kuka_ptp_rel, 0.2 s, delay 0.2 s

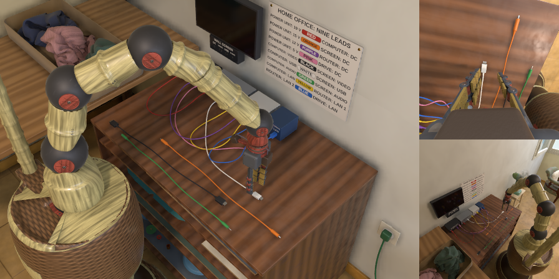R joints 32 15 41 86 1 38 44, 502 -296 785, 0 1 -100, -97 -23 0, 43. Torso joints 131. Base. Camera -301 -990 2063, 46 53 -71, 73 -68 -2

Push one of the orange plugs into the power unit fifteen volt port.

PTP_REL {A1 4.20, A2 2.16, A3 -0.76, A4 -2.19, A5 -0.17, A6 0.82, A7 0.88}
